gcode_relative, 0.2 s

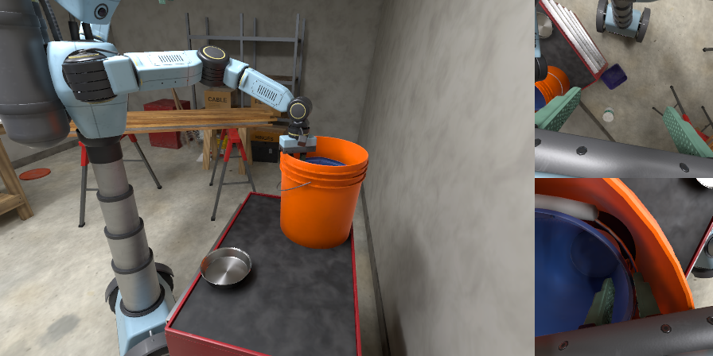R 542 -392 246, 0 -3 -100, -96 28 0, 27. L 289 80 759, 0 0 -100, 0 100 0, 110. Camera 26 -1038 628, 47 76 -45, 86 -52 3

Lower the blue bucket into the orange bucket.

T1 G91 G1 X-0.1 Y0.0 Z7.2 A0.0 B0.0 C0.0 S26.5
